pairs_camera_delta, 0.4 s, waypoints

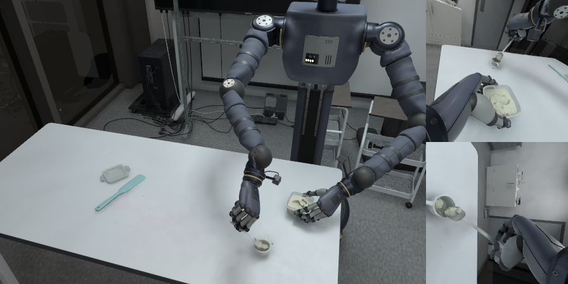R 58 248 1063, -65 72 22, 30 52 -80, 0, tips 18 36 107, 19 54 108, 6 43 69, -10 41 61, -21 40 55. L 312 216 1261, -71 27 65, 44 -54 72, 81, tips 16 2 125, 21 -96 126, 4 -92 125, -12 -90 121, -27 -89 109. Camera 964, -4 -81 -59

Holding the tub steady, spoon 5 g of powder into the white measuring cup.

R: position x=+49 y=-10 z=-28 rotation rx=-2.1 ry=-25.9 rz=+9.3 grip=+1 thumb thumb_x=+0 thumb_y=+4 thumb_z=-2 index index_x=+1 index_y=-4 index_z=-3 middle middle_x=+0 middle_y=+0 middle_z=+0 little little_x=+1 little_y=+0 little_z=-1 | L: position x=+0 y=+0 z=+0 rotation rx=+0.1 ry=+0.0 rz=+0.0 grip=-15 thumb thumb_x=+0 thumb_y=-10 thumb_z=+1 index index_x=+0 index_y=+5 index_z=+1 middle middle_x=+0 middle_y=+3 middle_z=+0 ring ring_x=+0 ring_y=+2 ring_z=+0 little little_x=+0 little_y=-2 little_z=+0
